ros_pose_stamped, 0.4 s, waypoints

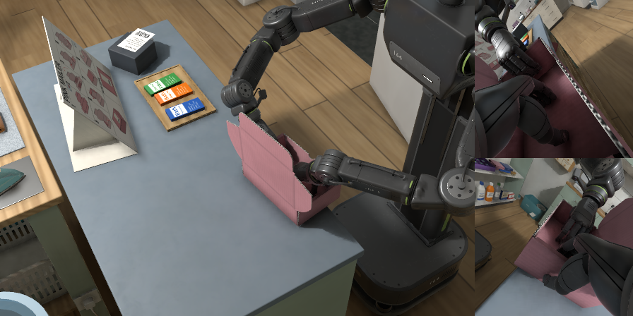R 505 -112 890, -10 8 -99, -10 99 9, 19, tips 13 27 103, 17 58 105, 3 59 105, -10 60 102, -23 58 92. L 486 31 874, 1 -1 -100, -18 98 -1, 53, tips 9 -8 104, 17 -74 105, 3 -74 105, -10 -73 102, -23 -74 92. Base. Camera 1078 806 2089, -30 -59 -75, -87 50 -5
right_pose: {position: {x: 0.5048, y: -0.1120, z: 0.8898}, orientation: {x: 0.052, y: -0.997, z: -0.044, w: 0.046}}
right_gripper: {position: 0.0190}
right_thumb: {thumb_x: 0.0130, thumb_y: 0.0268, thumb_z: 0.1031}
right_index: {index_x: 0.0174, index_y: 0.0576, index_z: 0.1052}
right_middle: {middle_x: 0.0033, middle_y: 0.0592, middle_z: 0.1052}
right_ring: {ring_x: -0.0103, ring_y: 0.0600, ring_z: 0.1019}
right_little: {little_x: -0.0233, little_y: 0.0577, little_z: 0.0920}
left_pose: {position: {x: 0.4856, y: 0.0309, z: 0.8745}, orientation: {x: -0.092, y: 0.996, z: -0.003, w: 0.005}}
left_gripper: {position: 0.0533}
left_thumb: {thumb_x: 0.0092, thumb_y: -0.0078, thumb_z: 0.1039}
left_index: {index_x: 0.0170, index_y: -0.0737, index_z: 0.1054}
left_middle: {middle_x: 0.0029, middle_y: -0.0738, middle_z: 0.1049}
left_ring: {ring_x: -0.0101, ring_y: -0.0732, ring_z: 0.1019}
left_little: {little_x: -0.0230, little_y: -0.0739, little_z: 0.0921}
base: {forward: 0.0000, left: 0.0000, turn_left: 0.000}

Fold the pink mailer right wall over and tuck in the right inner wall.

right_pose: {position: {x: 0.5056, y: -0.1141, z: 0.8883}, orientation: {x: 0.048, y: -0.993, z: -0.093, w: 0.048}}
right_gripper: {position: 0.0009}
right_thumb: {thumb_x: 0.0160, thumb_y: 0.0503, thumb_z: 0.0939}
right_index: {index_x: 0.0168, index_y: 0.0394, index_z: 0.1001}
right_middle: {middle_x: 0.0041, middle_y: 0.0488, middle_z: 0.1022}
right_ring: {ring_x: -0.0103, ring_y: 0.0559, ring_z: 0.1010}
right_little: {little_x: -0.0233, little_y: 0.0546, little_z: 0.0919}
left_pose: {position: {x: 0.4825, y: 0.0325, z: 0.8623}, orientation: {x: -0.089, y: 0.996, z: 0.000, w: 0.001}}
left_gripper: {position: 0.0537}
left_thumb: {thumb_x: 0.0124, thumb_y: -0.0064, thumb_z: 0.1044}
left_index: {index_x: 0.0178, index_y: -0.0721, index_z: 0.1057}
left_middle: {middle_x: 0.0029, middle_y: -0.0725, middle_z: 0.1048}
left_ring: {ring_x: -0.0101, ring_y: -0.0734, ring_z: 0.1019}
left_little: {little_x: -0.0229, little_y: -0.0742, little_z: 0.0916}
base: {forward: -0.0001, left: 0.0002, turn_left: 0.000}
